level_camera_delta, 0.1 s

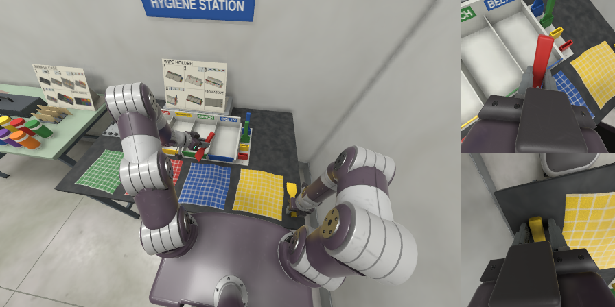R 314 796 208, 0 100 0, -99 0 16, 42. L -132 631 515, 57 70 43, 61 -1 -79, 23. Base. Camera 805, 0 82 58, 100 0 0

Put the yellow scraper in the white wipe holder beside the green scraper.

R499501500500500500486 L500500500500500500490 B500500500
